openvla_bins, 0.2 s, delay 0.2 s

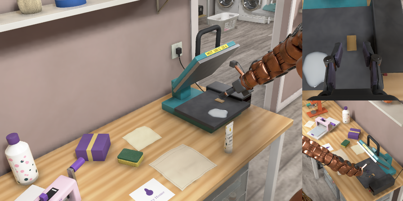R 331 -30 1286, -43 35 83, 76 -37 54, 42. Camera 726, -8 -87 -48

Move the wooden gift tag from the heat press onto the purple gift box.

128 128 128 128 128 128 111
